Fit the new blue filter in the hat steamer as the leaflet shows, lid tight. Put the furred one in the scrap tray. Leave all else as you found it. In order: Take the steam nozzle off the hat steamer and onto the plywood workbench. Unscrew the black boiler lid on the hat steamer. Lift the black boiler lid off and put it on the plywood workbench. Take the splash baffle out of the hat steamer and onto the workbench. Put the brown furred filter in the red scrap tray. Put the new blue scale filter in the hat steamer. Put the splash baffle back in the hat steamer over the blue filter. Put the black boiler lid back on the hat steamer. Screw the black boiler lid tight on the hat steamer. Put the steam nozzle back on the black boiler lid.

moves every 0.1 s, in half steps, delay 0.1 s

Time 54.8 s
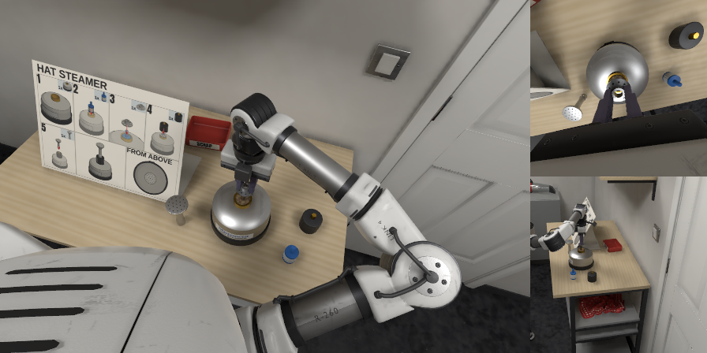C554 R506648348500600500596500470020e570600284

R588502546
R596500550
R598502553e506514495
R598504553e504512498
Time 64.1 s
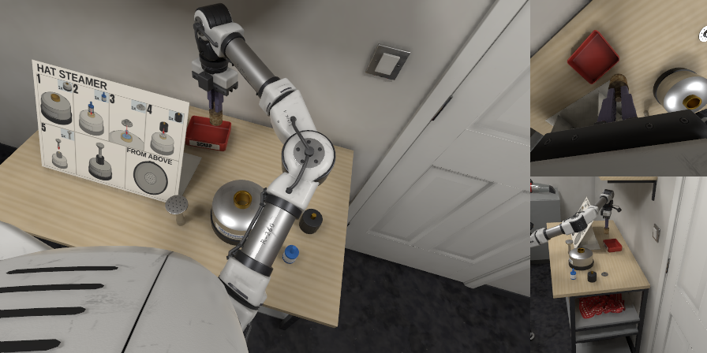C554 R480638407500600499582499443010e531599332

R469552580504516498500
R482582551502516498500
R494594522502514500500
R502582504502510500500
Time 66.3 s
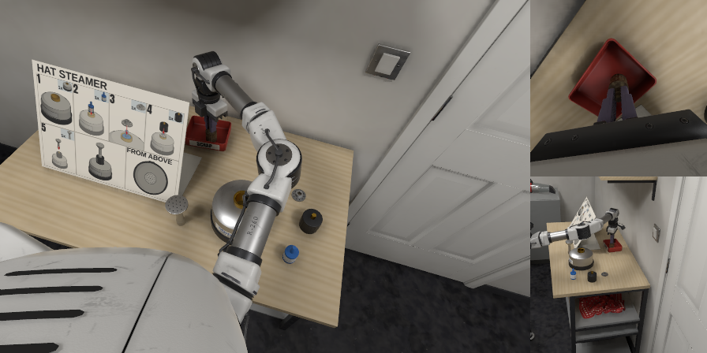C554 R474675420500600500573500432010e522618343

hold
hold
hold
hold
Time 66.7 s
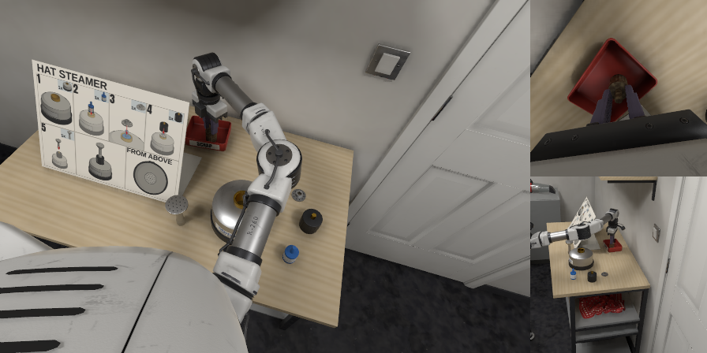C554 R474676420500600500573500432026e522618343

R500482498
R502458500
R516432497
R539418493
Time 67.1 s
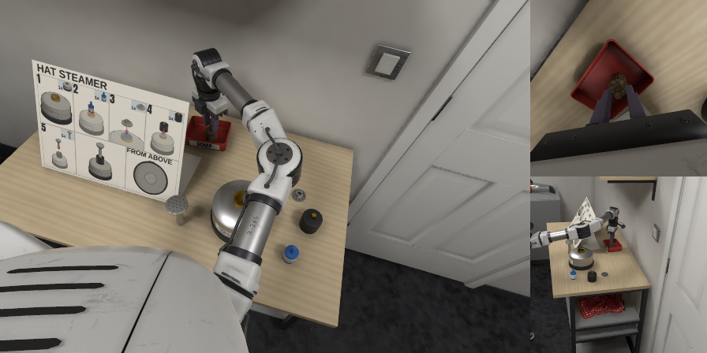C554 R475671420500600500573500432026e522617343

R559430487500500500514
R569458486
R576484480
R585496469
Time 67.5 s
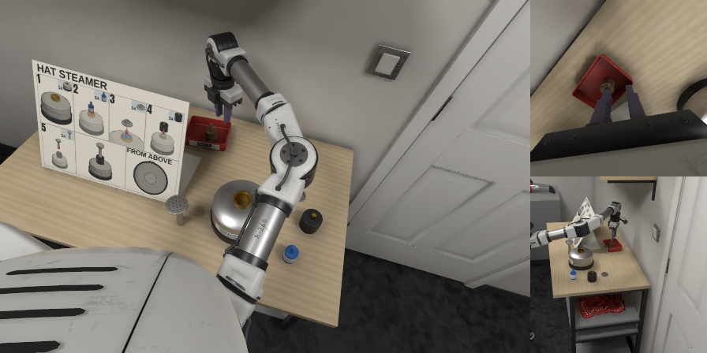C554 R486659418500600500573500432026e528610339

R585500449
R578500430e586482433
R566500413
R553500400
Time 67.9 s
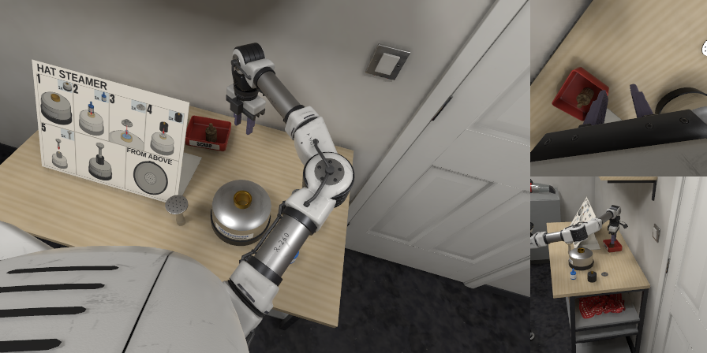C554 R503659407500600501573500432040e543608329

R545500393
R541500391
R541500391
R539500391
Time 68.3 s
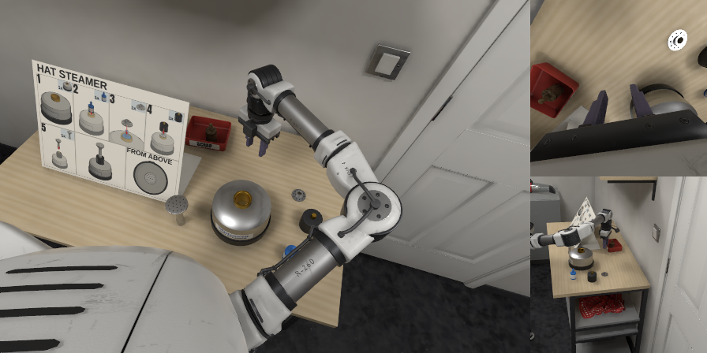C554 R512659386500600501573500432040e559605311

R539500393
R541500391
R541500391
R541500391
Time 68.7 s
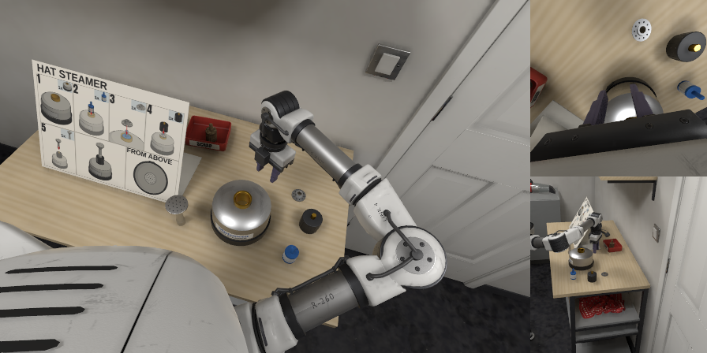C554 R520659364500600501573500432040e569604290

R539500393
R541500393
R541500391
R541500391e503514374
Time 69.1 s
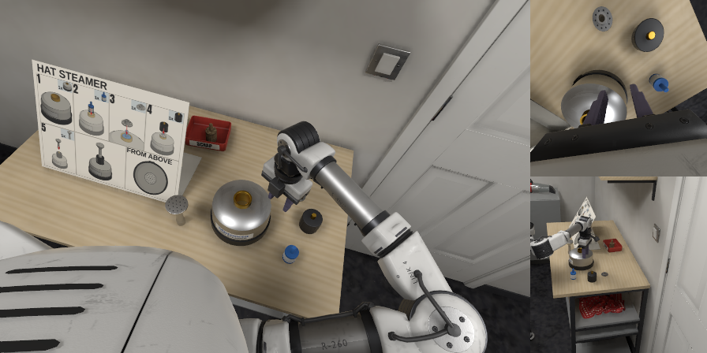C554 R528659342500600501573500432040e575605267

R541504393
R539510397
R531520418
R518528453
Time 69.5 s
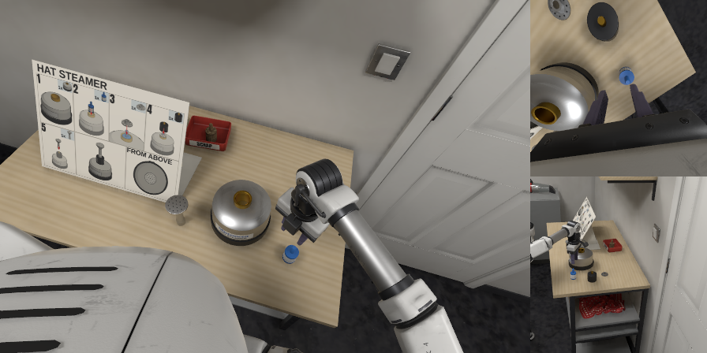C554 R536660321500600501573500432040e574610241

R508528483
R502520496
R502510500
hold
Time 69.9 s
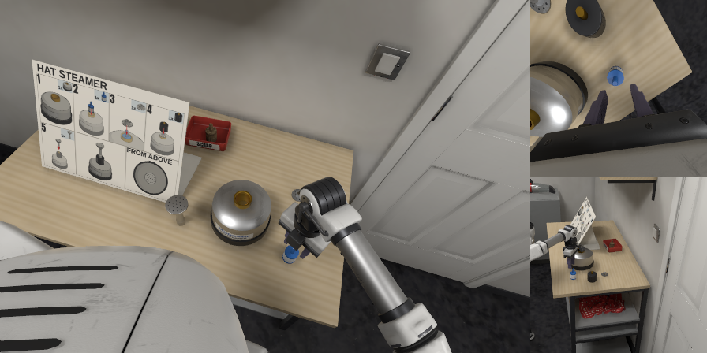C554 R538665317500600500573500432040e573614234

hold
hold
R501512508500500500486
R503526514
R503542514
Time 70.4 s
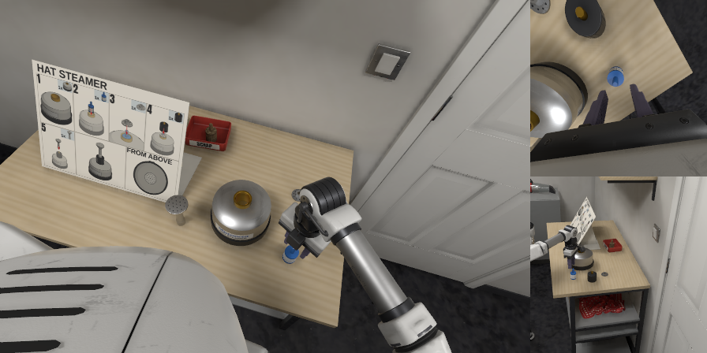C554 R538666318500600500573500432040e574614235

R501546506
R500540500
R500526500
R500514500
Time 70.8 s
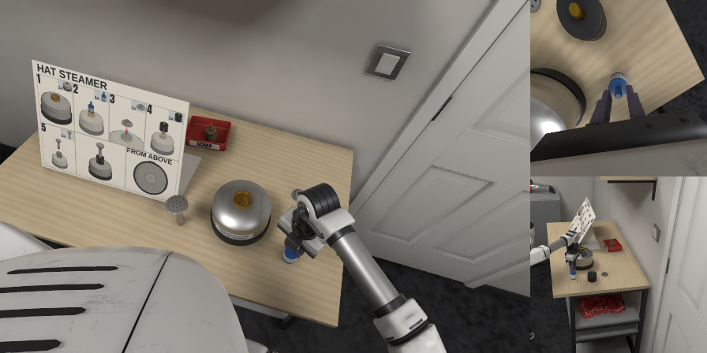C554 R538674319500600500573500432026e575618236

hold
hold
R500500500500500500474
hold
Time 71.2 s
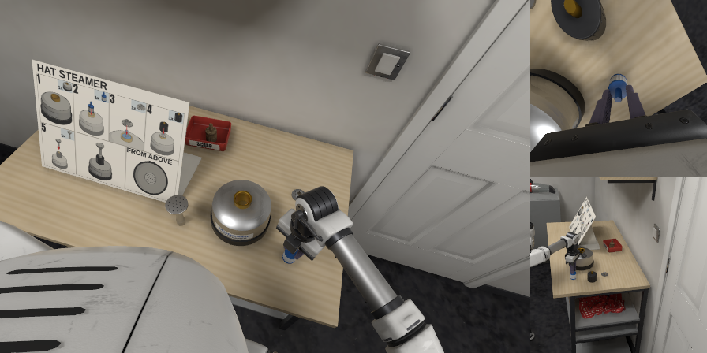C554 R538676319500600500573500432026e575619236

hold
hold
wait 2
R500496500
R500484500
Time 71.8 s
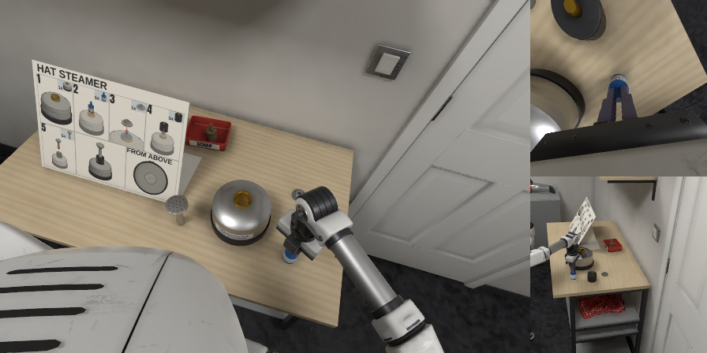C554 R538676319500600500573500432010e575619236

R500472500
R500470500
R500476500
R500486500
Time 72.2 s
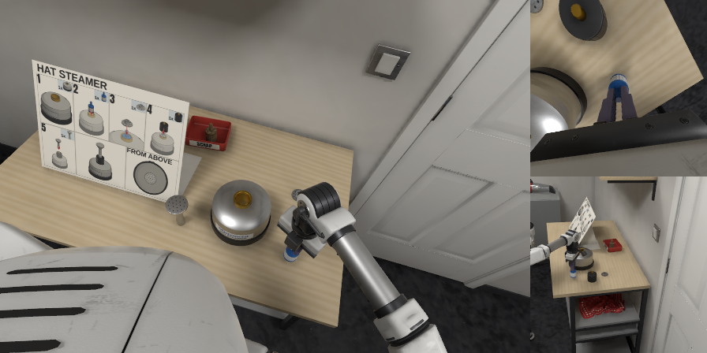C554 R538672319500600500573500432010e575617236

R500492500
hold
hold
hold
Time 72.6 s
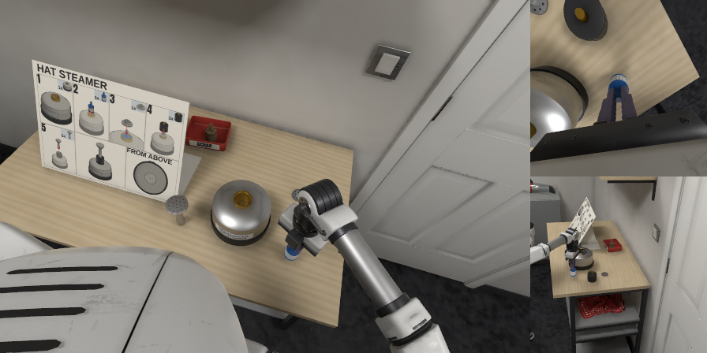C554 R538670319500600500573500432010e575616236

R500474500
R498446502
R494418505
R487406511e489446517
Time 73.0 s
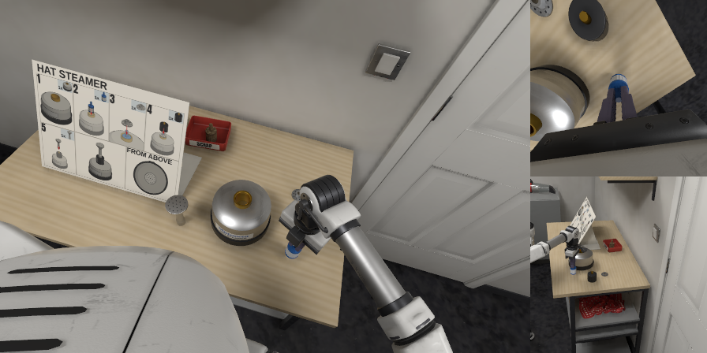C554 R538665320500600500573500432010e574614236

R470404524
R451416536
R433440553
R422462562
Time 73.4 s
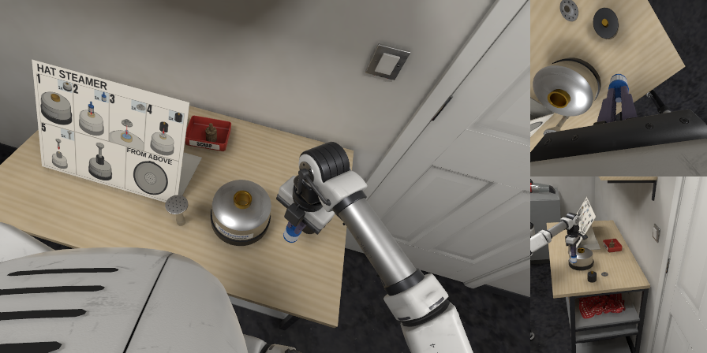C554 R533646324500600500573500432010e572603243

R416482567e498476614
R412494567e496492622
R414500567e495512628
R420502561e484506613
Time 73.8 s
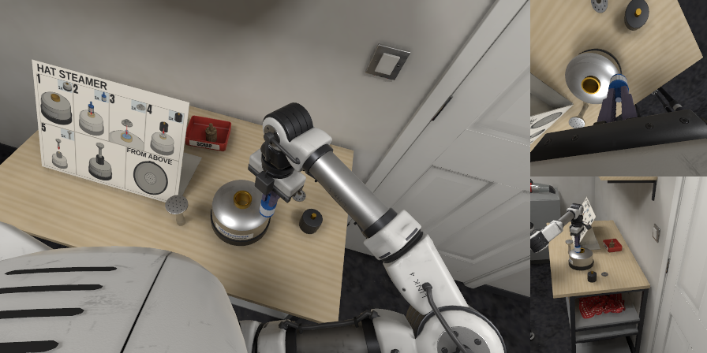C554 R516641337501600499573499432010e571596266

R444510543
R470518524
R489518509
R496510504
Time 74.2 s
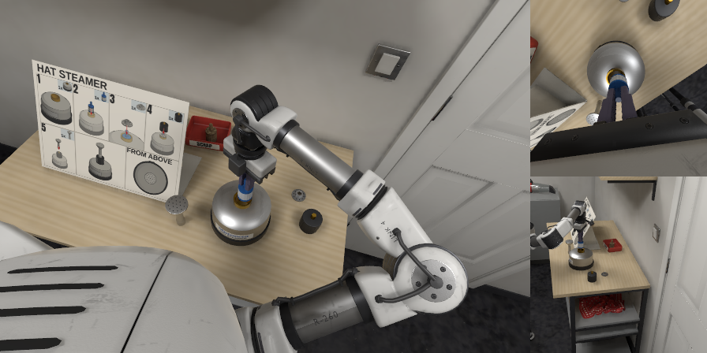C554 R505643346501600500573499432010e568597283

R498504502
hold
hold
hold
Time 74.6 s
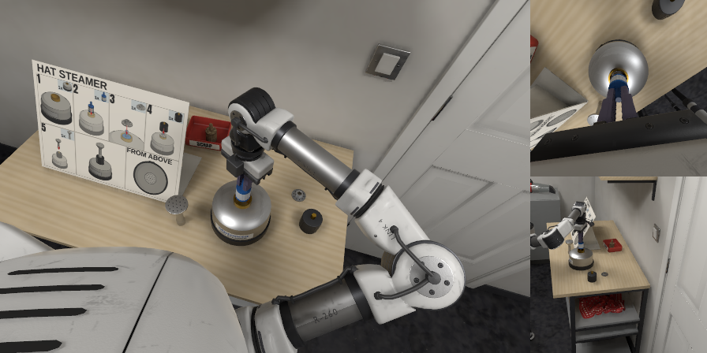C554 R504645346500600500573500432010e568597283

hold
R502508500
R502518500
R500524500
R498522500
R500528500
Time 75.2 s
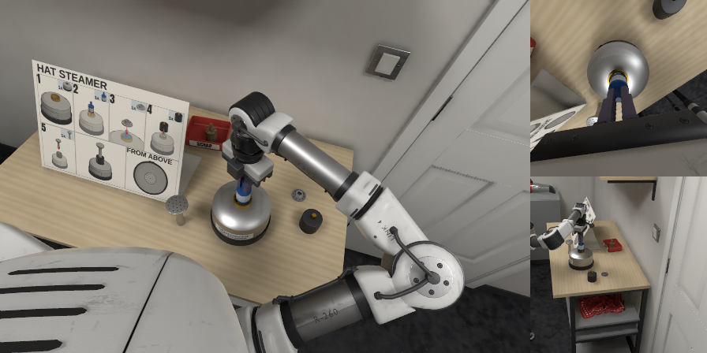C554 R504647346500600500573500432010e569598284

R502536500
R500542500
R500542500
R500532500
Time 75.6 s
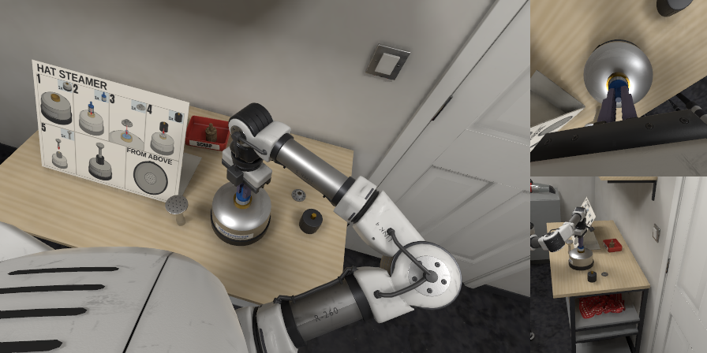C554 R504654346500600500573500432010e570601284

R500522500
R500510500
R500506500
hold
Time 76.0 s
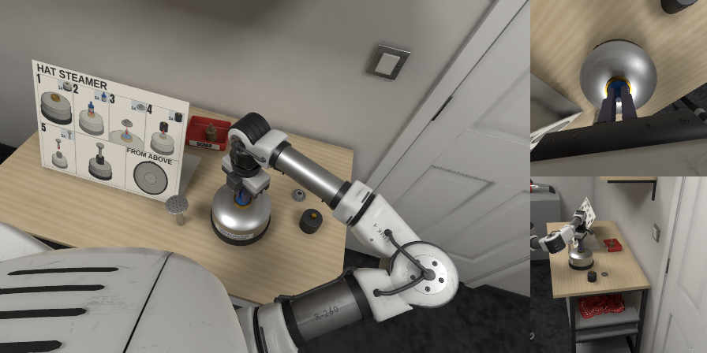C554 R504659346500600500573500432010e571603285

hold
R500506500500500500516
hold
hold
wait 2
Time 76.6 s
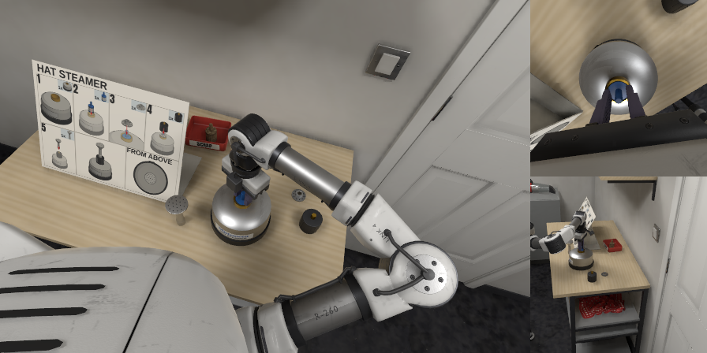C554 R504659346500600500573500432026e571603285

hold
R510492505
R525482512
R548478526500500500524
R575488541
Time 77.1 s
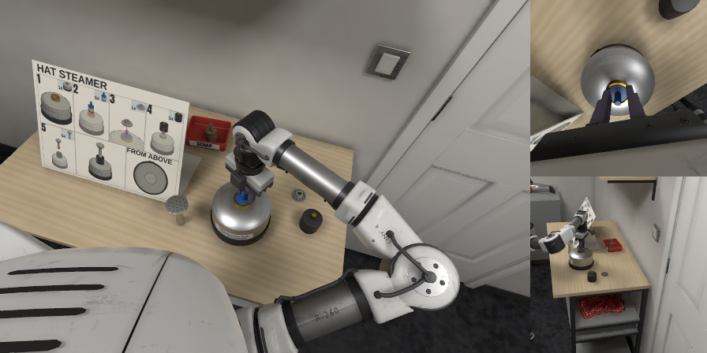C554 R507657348500600500573500432026e571603284

R592496548
R600502551e509516489
R600502553e506512495
R598506553
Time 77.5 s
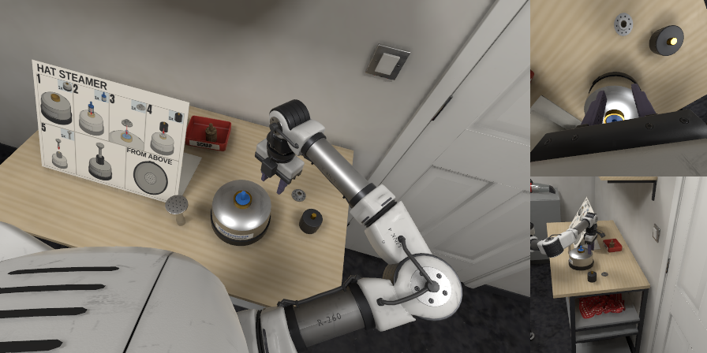C554 R525656358500600500573500432050e573607281

R594520550
R586544546
R569568538
R546586526
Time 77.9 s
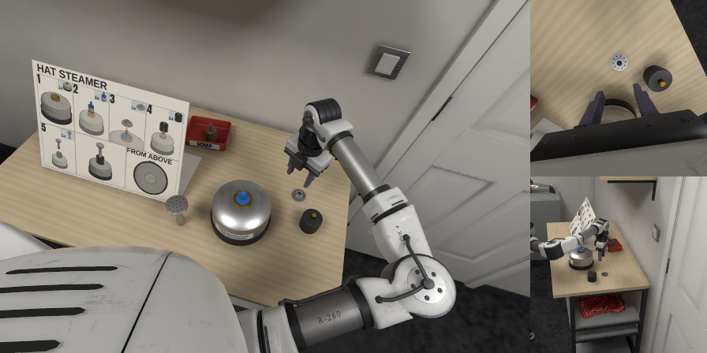C554 R544662367500600500573500432050e574611282

R525584514
R509566507
R502538502
R500520500
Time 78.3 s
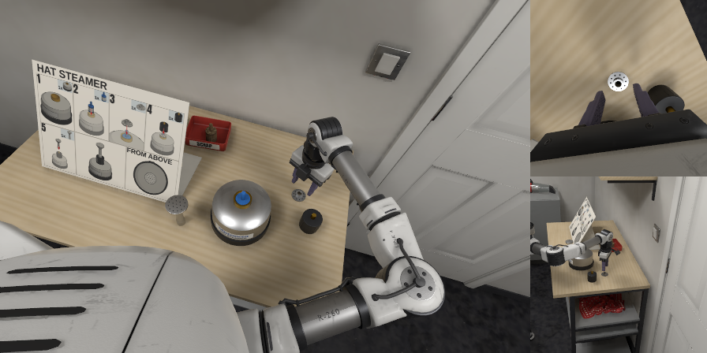C554 R548677370500600500573500432050e576619283

R500508500
hold
hold
hold
R500518500500500500486
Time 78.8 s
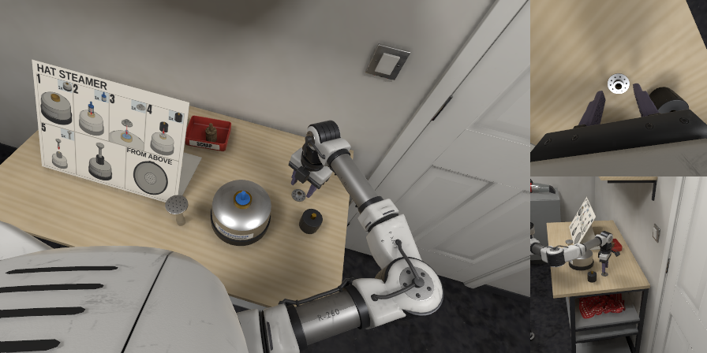C554 R548679370500600500573500432050e576620283

R500538500
R500544500
R500532502
R500518500
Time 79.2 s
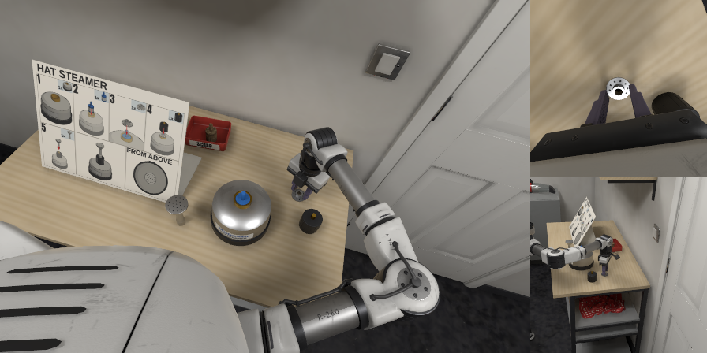C554 R548685370500600500573500432036e576623284

hold
hold
R500498500500500500472
hold
hold
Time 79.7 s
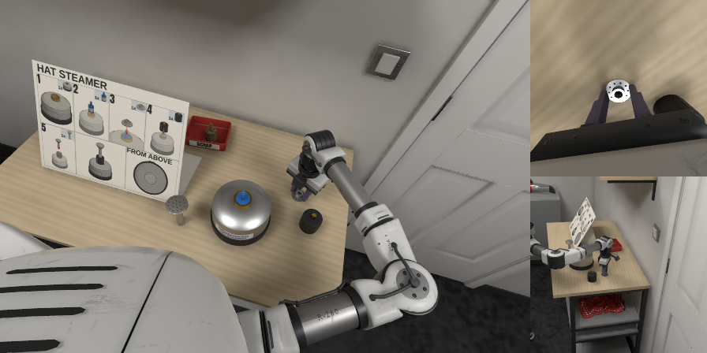C554 R548686370500600500573500432036e576624284

hold
hold
hold
R500498500
R500486500
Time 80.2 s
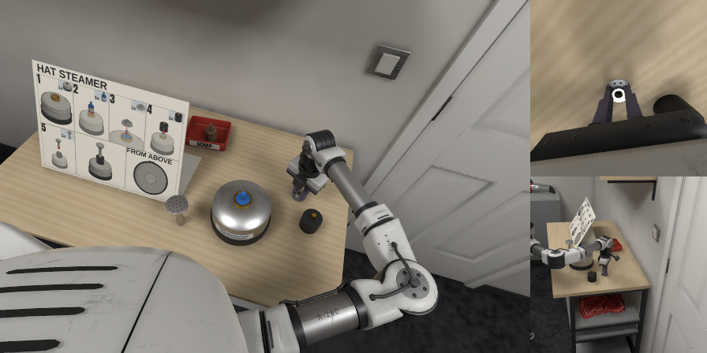C554 R548686370500600500573500432020e576624284

R500472500
R500468500
R500476500
R500486500
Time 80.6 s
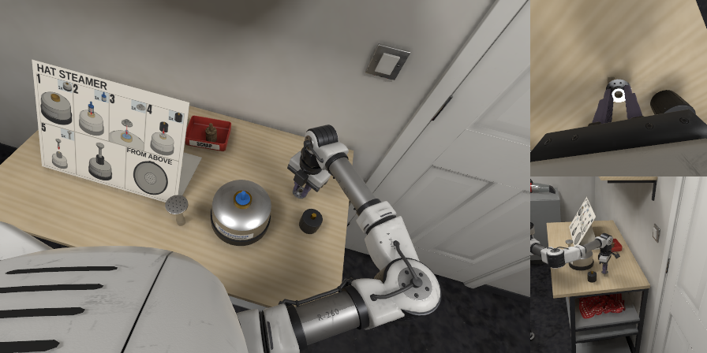C554 R548682370500600500573500432020e576622283

R500492500
hold
hold
hold
R500476500
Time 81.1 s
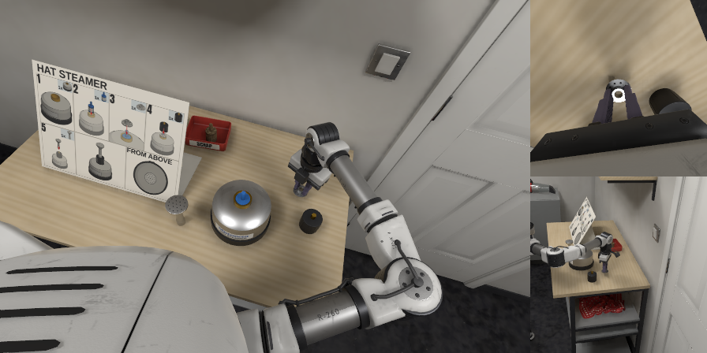C554 R548680370500600500573500432020e576621283

R500450500
R496420498
R490406495
R477400488
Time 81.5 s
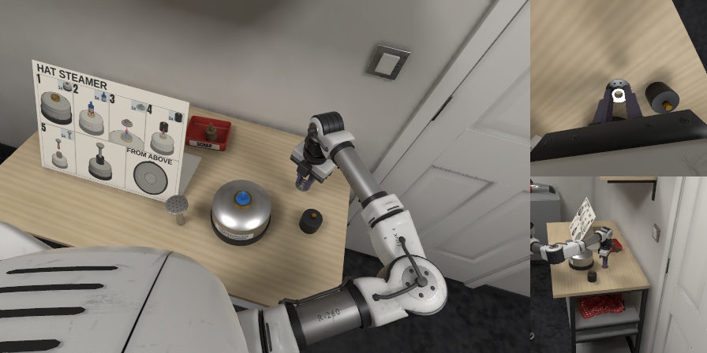C554 R548669370500600500573500432020e575617283

R462406481
R442422469
R429440462
R418462455
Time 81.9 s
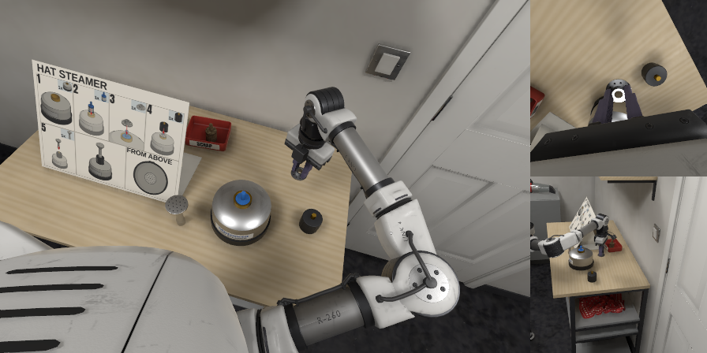C554 R539652365501600500573500432020e573607282

R410480452
R406494450
R406498452
R408500452e490478505
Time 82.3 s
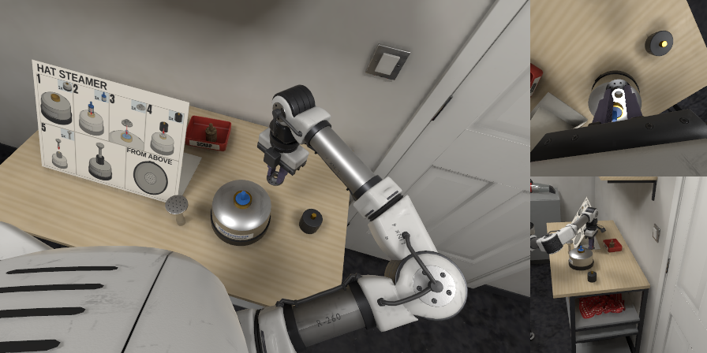C554 R521648355501600500573499432020e571602281

R414500454e489480509
R435500464e494500518
R456500478e502522524
R477502490e504522518
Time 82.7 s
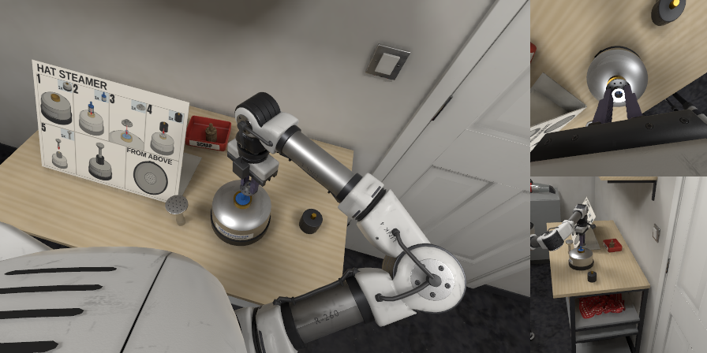C554 R506648347501600500573499432020e569599283

R488502495e503512510
Re502502502
hold
hold
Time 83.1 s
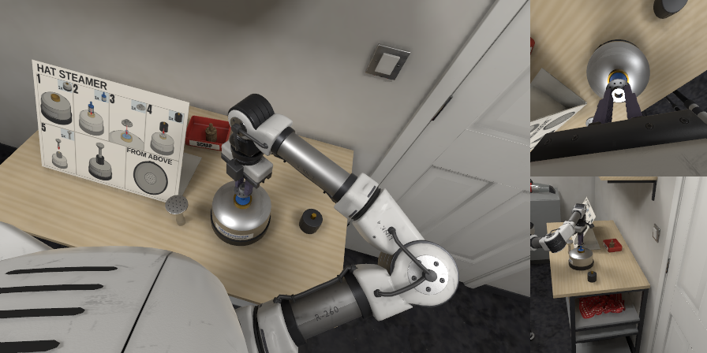C554 R504648346500600500573500432020e570602285

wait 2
R500508500
R500518500
R500522500
R502524500
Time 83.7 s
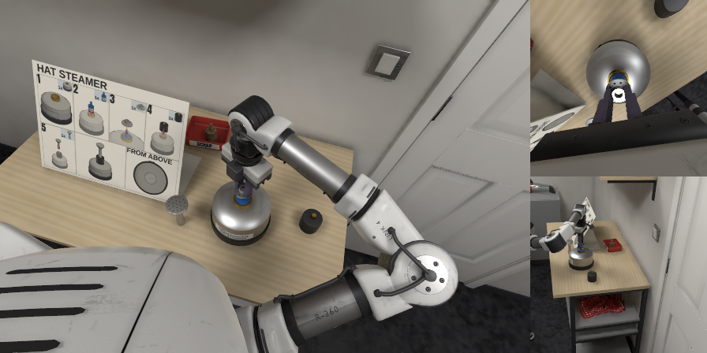C554 R504649346500600500573500432020e570602285

R500530500
R500536500
R500532500
R500522500
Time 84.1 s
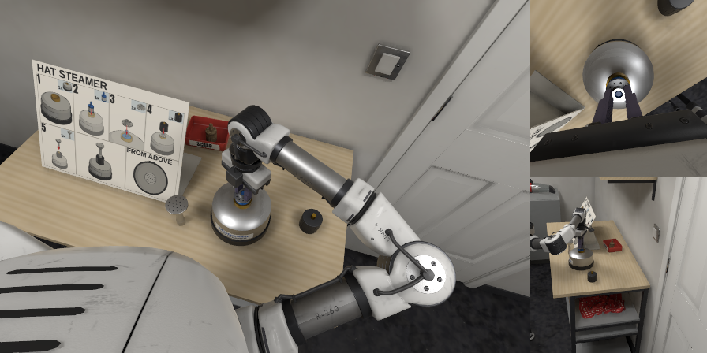C554 R504655346500600500573500432020e571605286

R500510500
R500504500
hold
R500504500
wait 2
R500504500500500500515
hold
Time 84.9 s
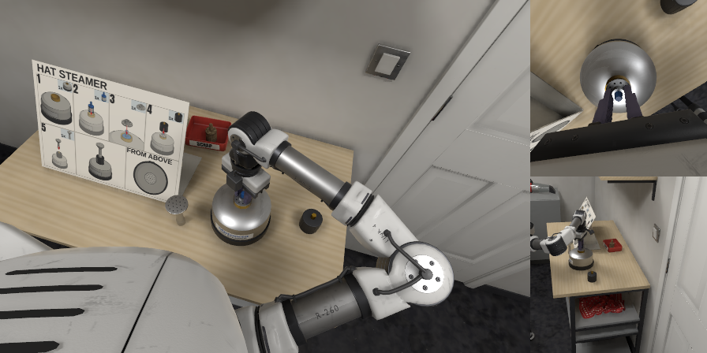C554 R504658346500600500573500432020e571606286

hold
hold
hold
hold
R506488501
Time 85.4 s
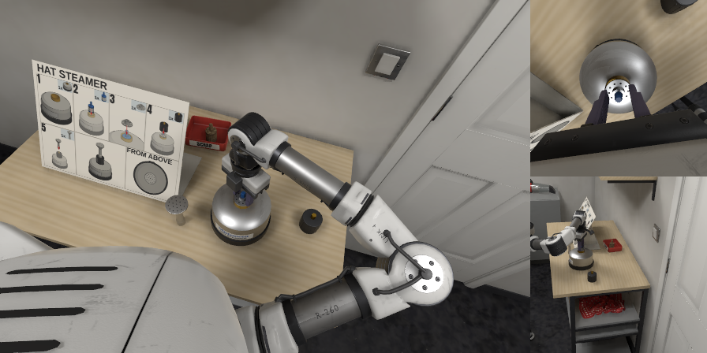C554 R504659346500600500573500432035e572607286

R514466499
R540460499500500500540
R574472498500500500540
R601490497500500500540
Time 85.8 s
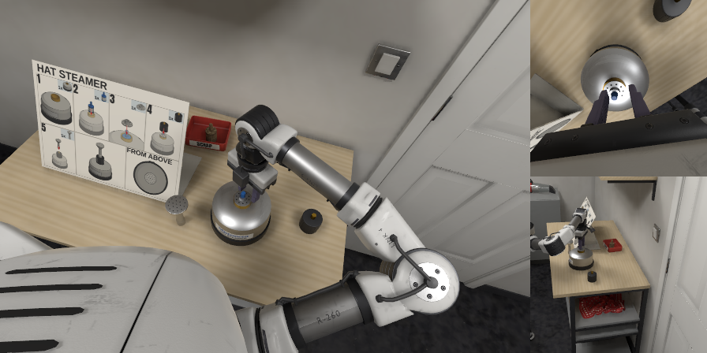C554 R509653346500600500573500432036e572605283

R611498495500500500540
R611500495500500500540
R611502497500500500532e511516439
R609508497e501490440
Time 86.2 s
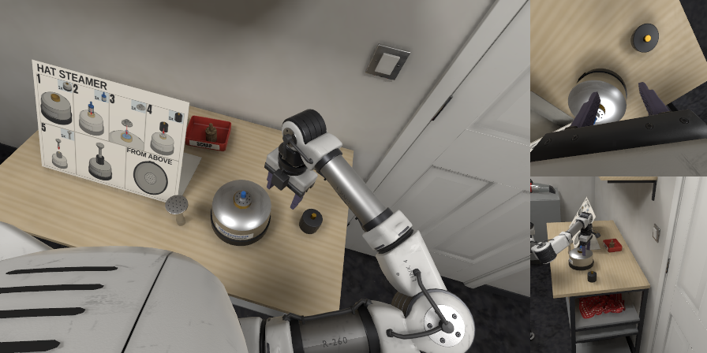C554 R531652346499600500573501432075e576611270

R605520497e499488446
R591540496
R568568498
R540576497
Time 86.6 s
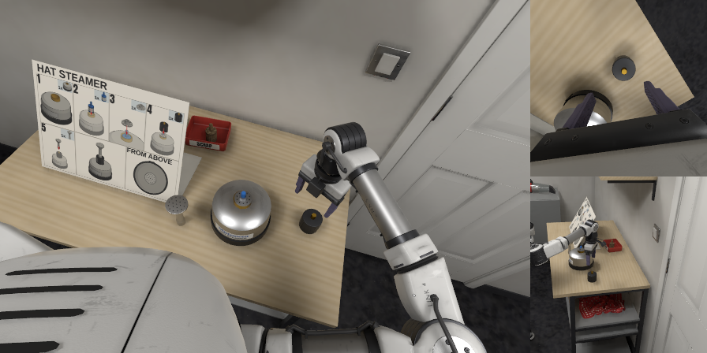C554 R551658345499600500573501432086e577612260

R516560499
R504536500
R500518500
R500508500
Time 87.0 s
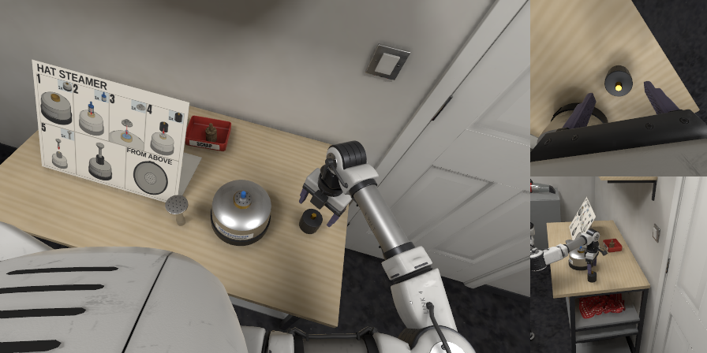C554 R554669345500600500573500432086e578618258

R500502500
hold
hold
R500520500498500500486
R500540500
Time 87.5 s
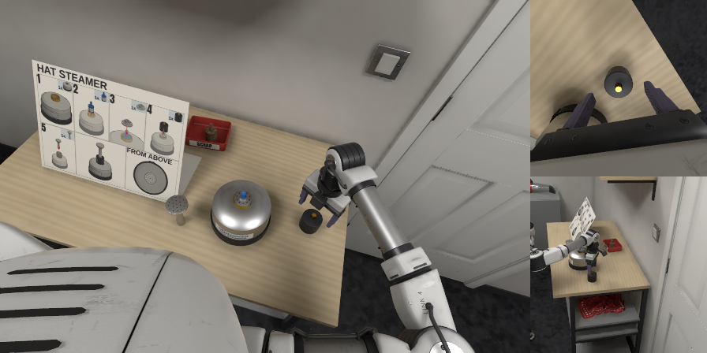C554 R554669345500600500573500432086e578619257

R498556500
R500558498
R500548498
R500534500
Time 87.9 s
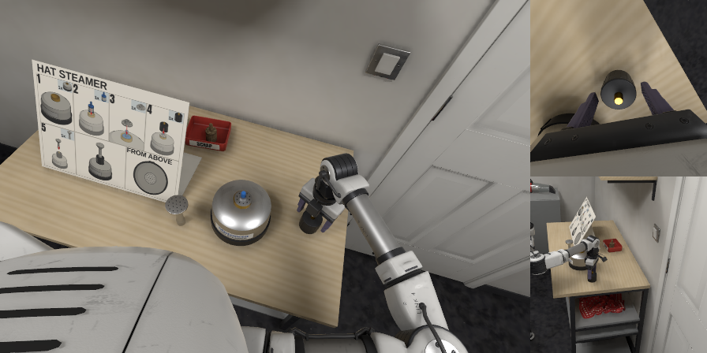C554 R554680345500600499573500432072e579623258

R500518500
hold
hold
R500500500500500500470
hold
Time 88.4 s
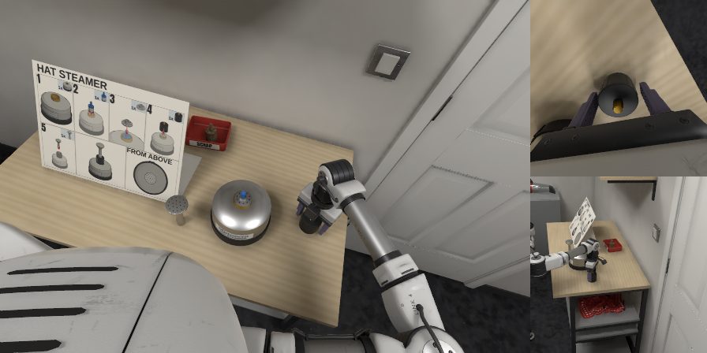C554 R554683345500600500573500432072e579625258

hold
hold
hold
hold
R500498500
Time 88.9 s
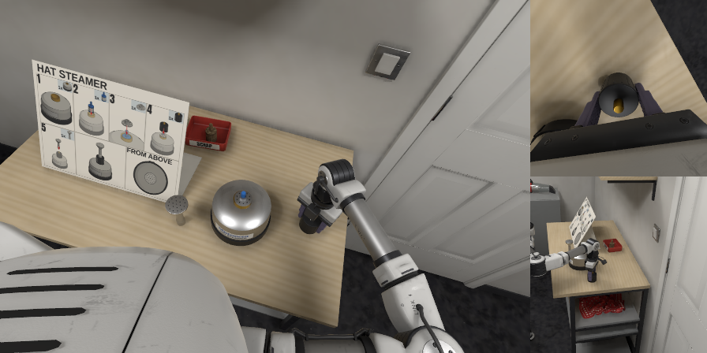C554 R554684345500600500573500432057e579625258

R500484500
R500470500
R500468500
R500476500
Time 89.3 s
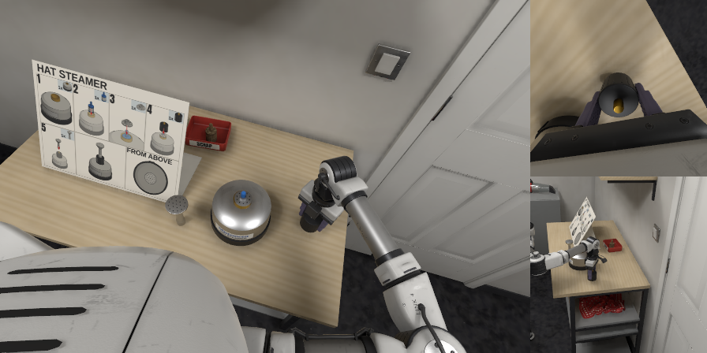C554 R554680345500600500573500432057e579624258

R500486500
R500492500
hold
hold
